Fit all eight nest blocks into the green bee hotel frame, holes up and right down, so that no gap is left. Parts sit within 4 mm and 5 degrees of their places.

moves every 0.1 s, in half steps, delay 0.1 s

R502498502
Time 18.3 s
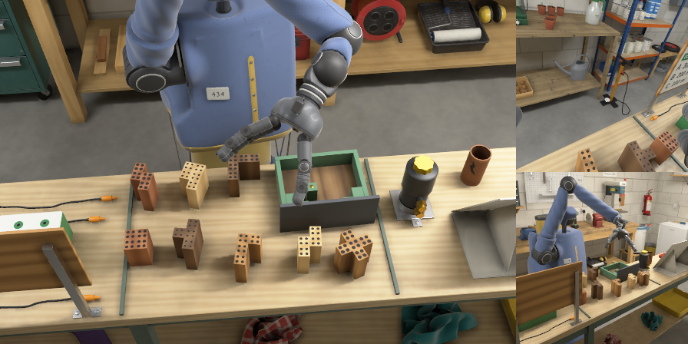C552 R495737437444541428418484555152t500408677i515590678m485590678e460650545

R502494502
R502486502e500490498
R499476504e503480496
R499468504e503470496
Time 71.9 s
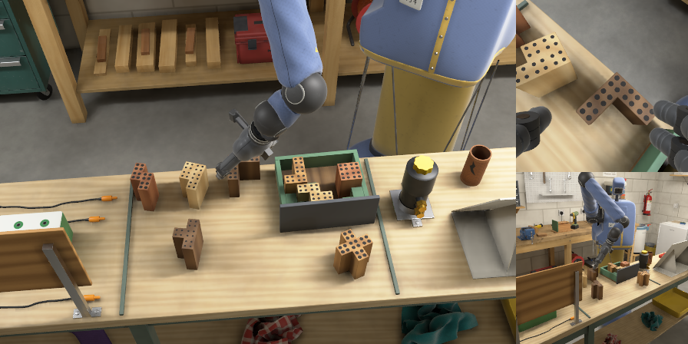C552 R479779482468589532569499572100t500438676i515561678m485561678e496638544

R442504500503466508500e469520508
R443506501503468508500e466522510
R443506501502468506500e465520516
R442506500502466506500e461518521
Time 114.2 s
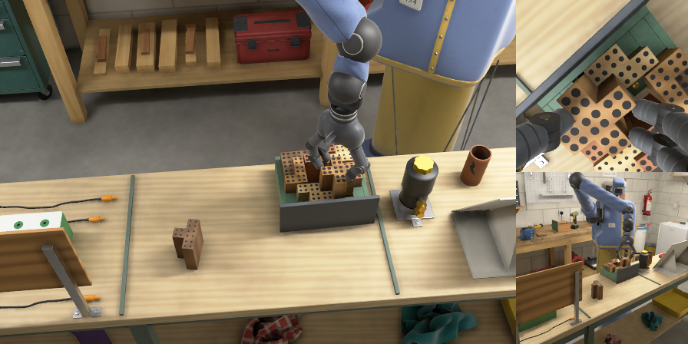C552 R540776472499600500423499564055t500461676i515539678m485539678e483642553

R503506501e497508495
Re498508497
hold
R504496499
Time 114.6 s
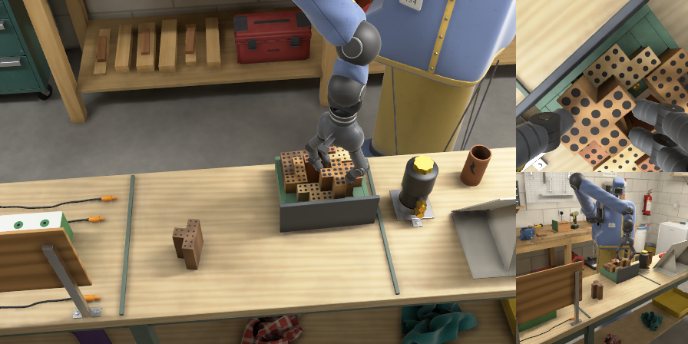C552 R540777472499600500423499564055t500461676i515539678m485539678e483642553

hold
R503500501
R503512501
R502526499501500497500
R502534499
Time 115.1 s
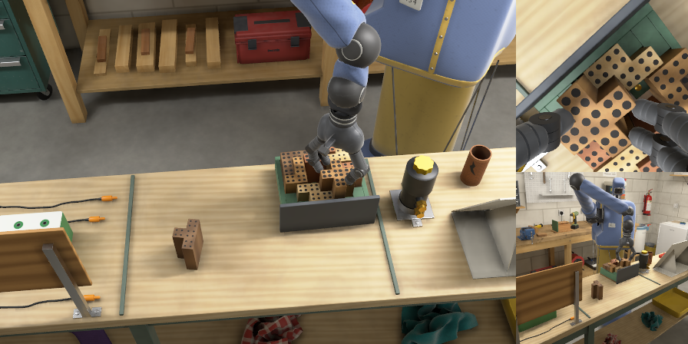C552 R540780472500600500423500564055t500461676i515539678m485539678e482645551

R501532497
R504526499e499516484
R504518502e500512488
R503508501e498508494
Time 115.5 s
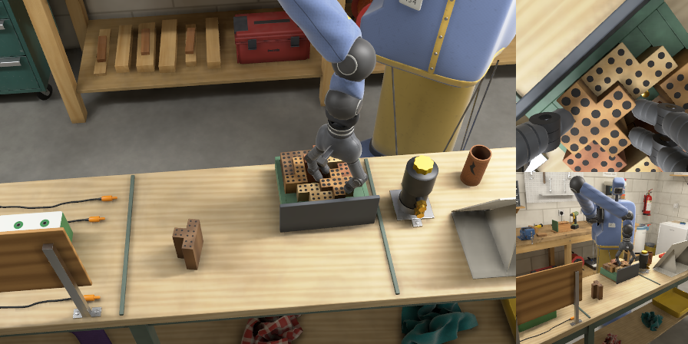C552 R540786471500600501423500564055t500461676i515539678m485539678e482648549

hold
R503496501
hold
Rt500516496i500486497m500487497
Rt500506499i500495499m500496499
Rt500499500i500501500m500501500
Rt500498500i500502500m500502500
Rt500497500i500503500m500503500
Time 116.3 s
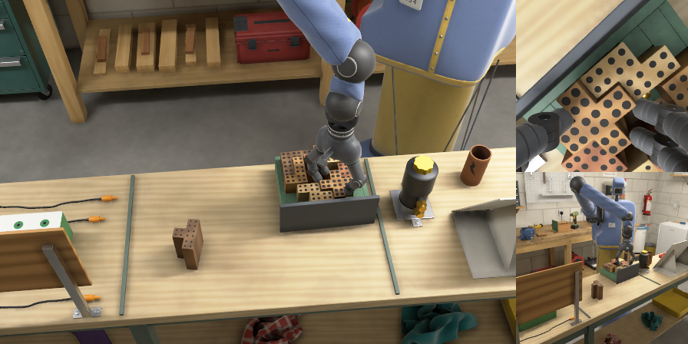C552 R540787471500600500423500564059t500459676i515541678m485540678e482648548

Rt500497500i500504500m500504500
Rt500497500
Ri500501500m500502500
Rt500498500
hold
Ri500501500
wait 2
R503474501
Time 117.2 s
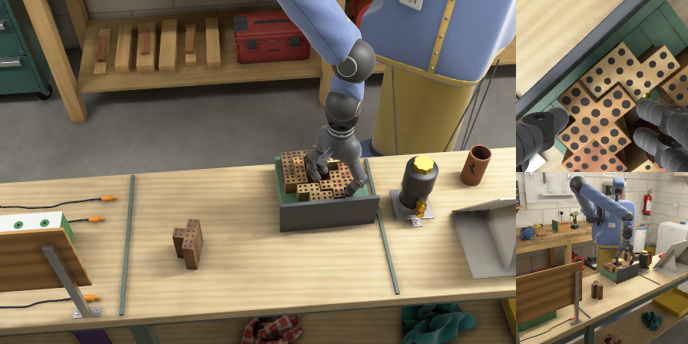C552 R540787471500600500423500564066t500455676i515544678m485544678e482648548

R500450500500504500500
R481438493500518500500
R460442486500532500500t500497500i500503500m500503500
R446466480500542500500
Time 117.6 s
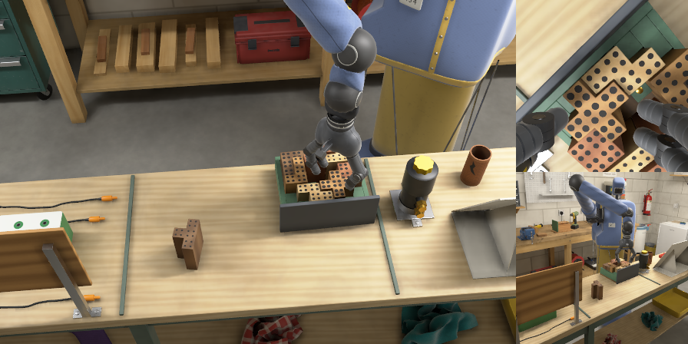C552 R537777470501600500429500571067t500455676i515544678m485544678e480644554

R442492478501548502500e483514507
R441504476501550502500e484520501
R441502476501550502500e479522502
R444502480500548500500e478524503
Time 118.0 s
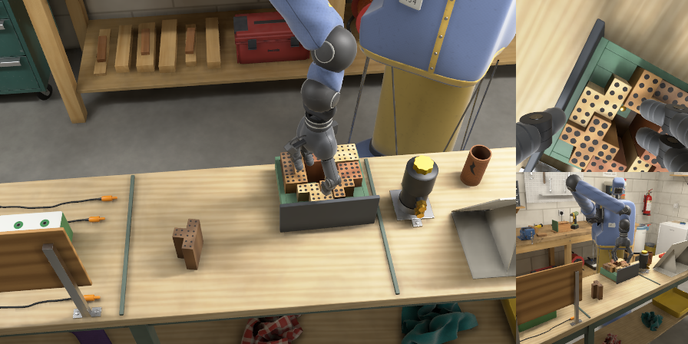C552 R524775465500600500460500591072t500452676i515547678m485546678e476648556

R444502480500548500500
R441502479499550503500
R442500478499548503500
R444502477500548500500
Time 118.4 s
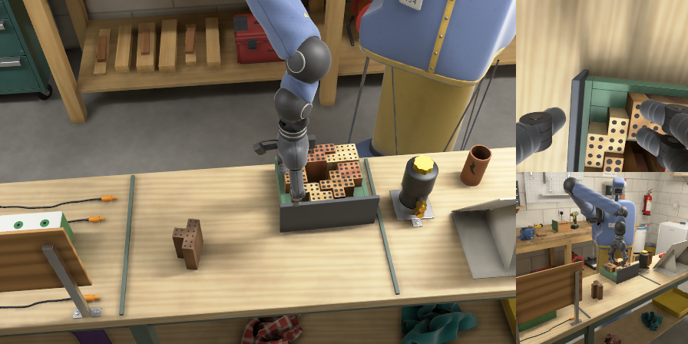C552 R510776460500600500496500600072t500452676i515547678m485546678e472652556

R442502478500550500500
R441502479499548503500
R441502479499548503500e493520493
R444502480499550503500
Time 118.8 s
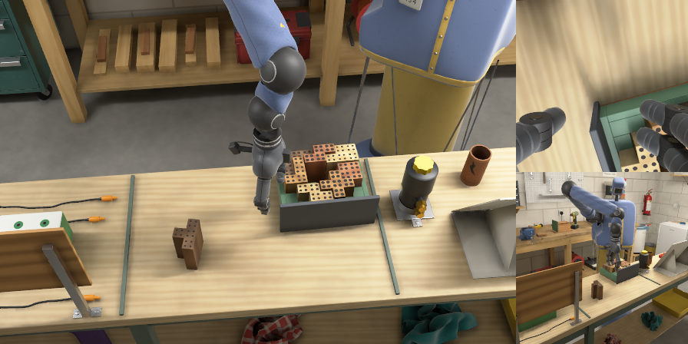C552 R497777455501600500533499594072t500452676i515547678m485546678e469658556

R442500478499550503500
R442500478500548500500
R442502478500548500500
R442502478499548503500
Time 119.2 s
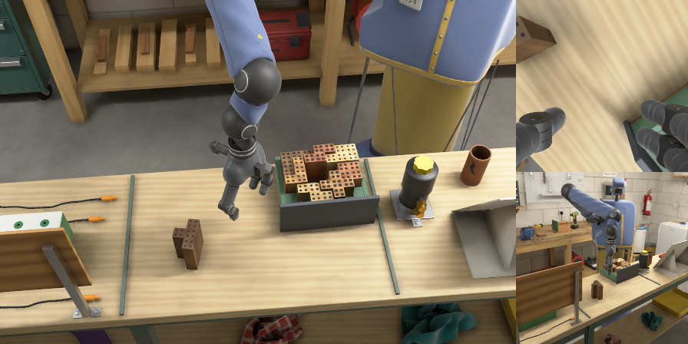C552 R484778450501600501566499575072t500452676i515547678m485546678e467663554

R442502478499548503500
R444502480498550501500
R444502480498550501500e501524480
R441502479501548502500e508524473
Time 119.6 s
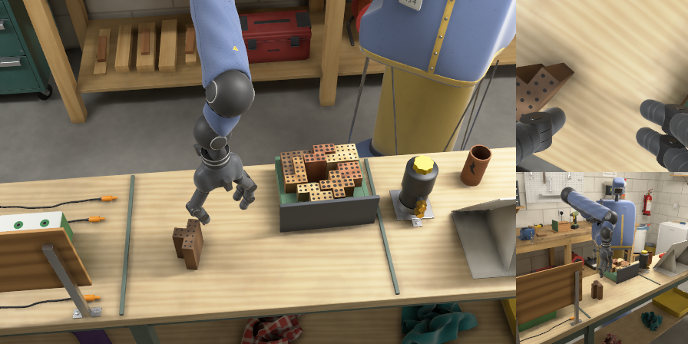C552 R470779444501600500590499545072t500452676i515547678m485546678e466668552

R442500478501548502500
R444500480499548503500
R444502480499548503500
R450500482498542501500
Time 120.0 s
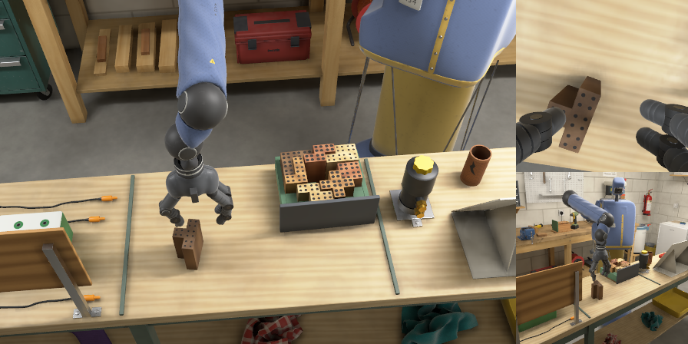C552 R457780439501600501600499509072t500452676i515547678m485546678e467674546

R461500485498534501500
R478498493499520503500
hold
hold
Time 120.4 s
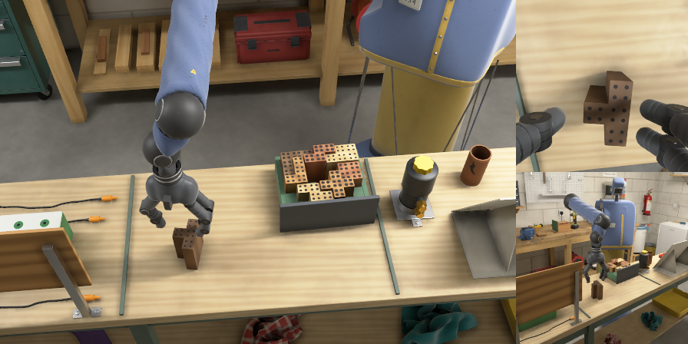C552 R449780436500600500599500487072t500452676i515547678m485546678e468677544

R503496501500500500500
hold
hold
R511514498
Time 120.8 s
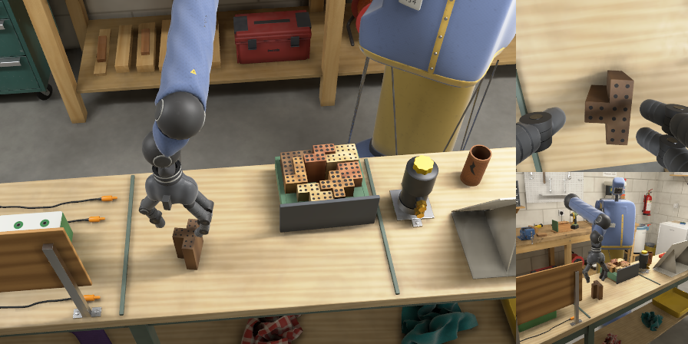C552 R449780436501600500599500487072t500452676i515547678m485546678e468677544

R516528495499498503500t500503500i500496500m500497500
R512532497t500504500i500497500
R506524498t500503500
R503512501t500505500i500496500m500496500
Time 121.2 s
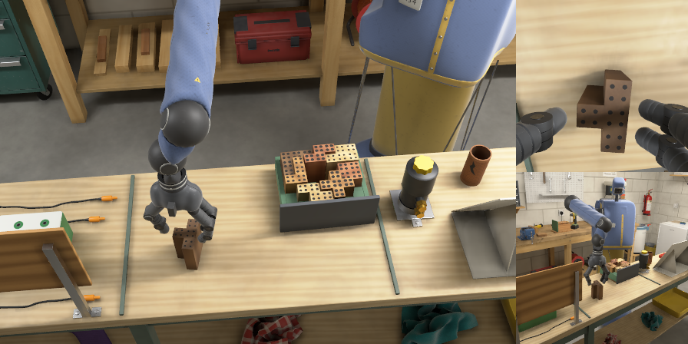C552 R451786435499600500599501488067t500455676i515544678m485544678e467681543

Rt500510498i500492499m500492499
Rt500499500i500499500m500499500
Rt500502500i500497500m500497500
Rt500503501i500496501m500496501
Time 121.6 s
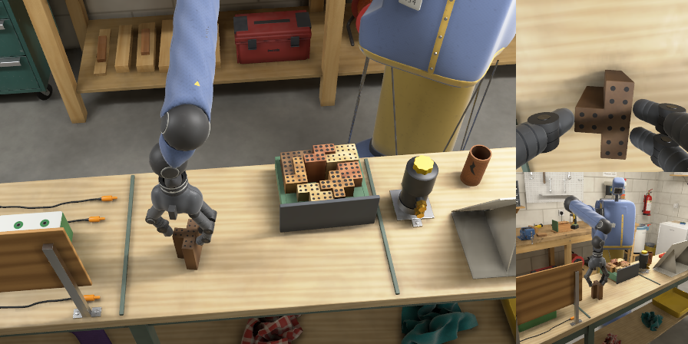C552 R451787435499600500599501488058t500459676i515540677m485540677e467681543

Rt500508501i500490501m500490501
Rt500502500i500498500m500498500
Rt500508498i500494498m500494498
Rt500517495i500489497m500489497
